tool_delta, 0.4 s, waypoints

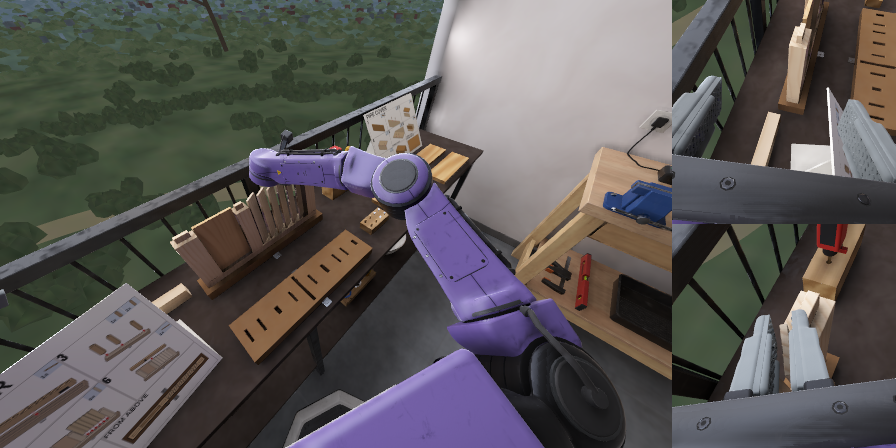R -134 424 638, 16 57 81, 98 0 -20, 15. L -538 305 166, 43 49 76, 82 15 -56, 94. Base. Camera 1483, 0 73 68, 100 0 0

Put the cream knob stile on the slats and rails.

R516500490500500500510 L500500500 B500500500
